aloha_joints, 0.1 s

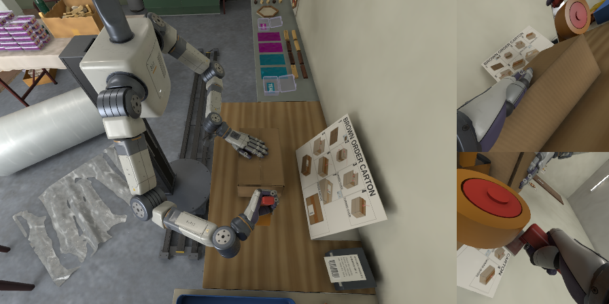R joints 5 36 26 85 -64 70 20, 568 -443 1050, 99 13 -2, -13 99 8, 0, tips 41 71 96, 19 30 81, 6 29 78, -8 25 76, -18 27 78. L joints 42 10 -91 99 -18 -66 78, 462 -149 858, 38 -19 -90, -81 40 -43, 31, tips 55 -103 74, 27 -144 96, 4 -154 101, -18 -145 97, -40 -123 85. Torso joints 761. Base. Camera 428 -713 1719, -5 56 -82, 100 2 -5
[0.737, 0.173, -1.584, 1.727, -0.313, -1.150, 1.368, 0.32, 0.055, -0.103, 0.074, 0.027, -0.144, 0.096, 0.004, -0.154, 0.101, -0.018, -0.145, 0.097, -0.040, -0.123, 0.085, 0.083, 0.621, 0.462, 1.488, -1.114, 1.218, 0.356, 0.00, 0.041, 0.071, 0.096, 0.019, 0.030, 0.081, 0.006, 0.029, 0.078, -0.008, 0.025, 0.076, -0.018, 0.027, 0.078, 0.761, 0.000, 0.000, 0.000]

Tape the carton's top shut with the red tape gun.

[0.742, 0.170, -1.587, 1.707, -0.248, -1.148, 1.341, 0.16, 0.052, -0.103, 0.076, 0.028, -0.139, 0.102, 0.005, -0.144, 0.112, -0.018, -0.141, 0.102, -0.040, -0.123, 0.086, 0.085, 0.636, 0.467, 1.531, -1.103, 1.185, 0.434, 0.00, 0.041, 0.084, 0.081, 0.019, 0.029, 0.079, 0.006, 0.031, 0.075, -0.009, 0.026, 0.075, -0.014, 0.024, 0.071, 0.761, 0.000, 0.000, 0.000]
